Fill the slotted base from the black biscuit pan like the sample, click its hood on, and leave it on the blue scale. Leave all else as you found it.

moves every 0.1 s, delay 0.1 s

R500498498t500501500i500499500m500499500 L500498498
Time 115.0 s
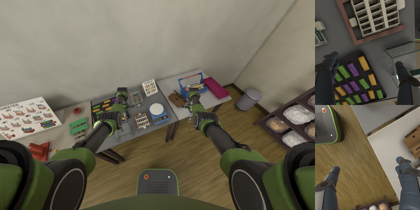C554 R566714374500600500500500600126t500425646i512574647m488574647e558628311 L425714375500600500500500400126t500575645i512426647m488426647e433628311 E500554

R500498499501499500500t500502501i500498501m500498501 L500497500501500500500
R501498500502497501500t500508503i500494502m500494502 L499493504502500500500
R502498503504494501500t500503500i500499500m500499500 L498487512505500500500
R504497505506489502500t500508503i500494502m500494502 L496478521508500501500
R505494509509484503500t500499498i500499499m500499499 L494468532512500501500
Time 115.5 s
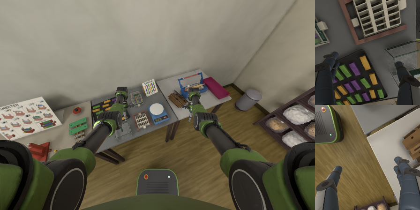C554 R566714375499600502497498600122t500431647i512570648m488570648e558629310 L424713377500600502500502400126t500575645i512426647m488426647e433628311 E500554

R506491512512479504500t500500498i500498499m500498499 L492456542515499502500
R505488513513475505500 L491447547518499502500
R505485512513472505500t500502499i500497499m500497499 L490442549519499502500
R503482510512471506500t500504499 L490439546519499502500
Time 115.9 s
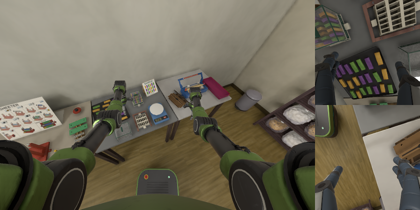C554 R568712380493599513476486596119t500432646i512567647m488567647e558634305 L422700390498598517500517402126t500575645i512426647m488426647e432627312 E500554

R502480507511471506500t500505500i500496500m500496500 L490437544519499502500
R500478506511471506500t500505500i500496500m500496500 L490434541520499502500
R500477504510471505500t500505500i500495500m500495500 L490432539520500502500
R498475502510471506500t500505500 L491431535520500503500
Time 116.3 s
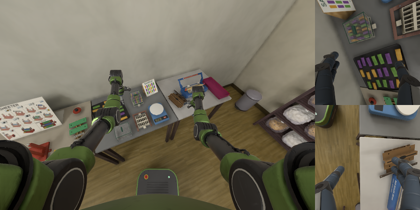C554 R568706383480596521448472581109t500437645i512563647m488563647e559639299 L419680406496592538500538408126t500575645i512426647m488426647e431624314 E500554

R498474501509471506500t500505500i500495500m500495500 L491429532519499503500
R497473500509470506500t500505500 L492428529519499503500
R497473499509470506500t500505500i500495500m500495500 L492426526519499502500
R496472499509470506500t500505500i500496500m500496500 L492425522519500502500
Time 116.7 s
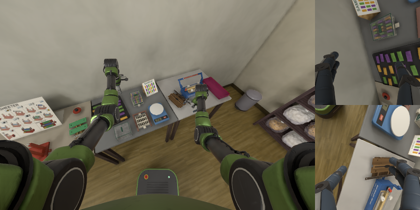C554 R568697384467592522427460555097t500443645i512557647m488557647e559642296 L415656418493581558500558418126t500575645i512426647m488426647e430621317 E500554

R496472498509470506500t500505500i500495500m500495500 L492424518520499502500
R496471498509471505500t500505500i500496500m500496500 L492424514520499503500
R496470498509471505500t500505500i500495500m500495500 L493423511520499503500
R496470498509471505500t500505500i500496500m500496500 L493421508519499503500
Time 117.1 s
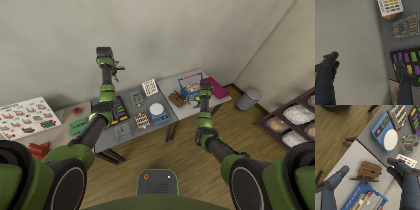C554 R566688384453587518416450523086t500449645i512552647m488552647e561643294 L413631426490567574498574433126t500575645i512426647m488426647e429618318 E500554

R496469499510470506500t500505500i500495500m500495500 L494421504519500503500
R497469499511471506500t500505500i500495500m500495500 L494422500519500503500
R497469499512471506500t500505500i500495500m500495500 L495421497519499503500
R498469500512472505500t500505500i500495500m500495500 L495421493519499503500
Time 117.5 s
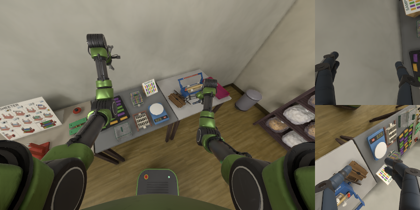C554 R564678384443582509418444489075t500455645i512547647m488547647e563643294 L410605429488549587496587451126t500575645i512426647m488426647e428615320 E500554

R498468501513472505500t500505500i500495500m500495500 L496422489519499503500
R499467502514472505500t500505500i500495500m500495500 L496422485520499503500
R499467503514472505500t500505500i500495500m500495500 L497423482520499503500
R499467503515473505500t500505500i500495500m500495500 L498424478520499503500
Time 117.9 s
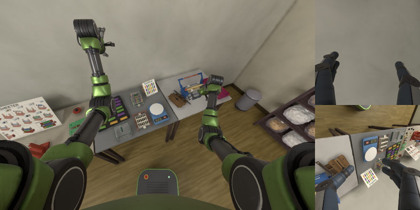C554 R563668384437578501430444455063t500461645i512541647m488541647e565641296 L409578426485528595493595471126t500575645i512426647m488426647e427611322 E500554

R500466504516473505500t500505500i500495500m500495500 L499424475520500503500
R501465505517474505500t500505500i500495500m500495500 L499426471519500503500
R500464505518475506500t500504500i500495500m500495500 L500427468519500503500
R501463506519475506500t500505500i500495500m500495500 L500429464520499503500
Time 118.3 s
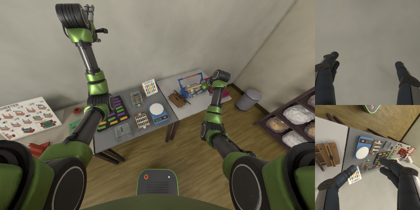C554 R563657386434575494452451427051t500467645i512535647m488535647e568638299 L408553419484506599490599493126t500575645i512426647m488426647e426607324 E500554

R501462506519476506500t500504500i500495500m500495500 L501431461520499503500
R501464506518478505500t500505500i500494500m500494500 L501438461518499503500
R501469505516482504500t500504500i500494500m500494500 L502447464516499503500
R501476504513487503500t500503500i500494500m500494500 L501462471512499502500
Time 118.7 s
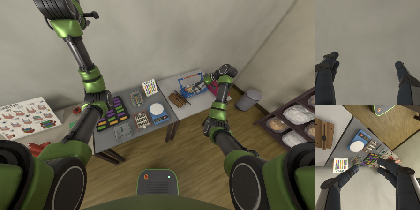C554 R563644388431572490478467408040t500472645i512529647m488529647e572634302 L409529407484484597486598514126t500575645i512426647m488426647e424603326 E500554

R501483502509491503500t500505499i500496499m500496499 L501474479509500502500
R500489501506495502500t500510497i500493498m500493498 L500484487505500501500
R500494500t500500501i500499500m500499500
Rt500497501
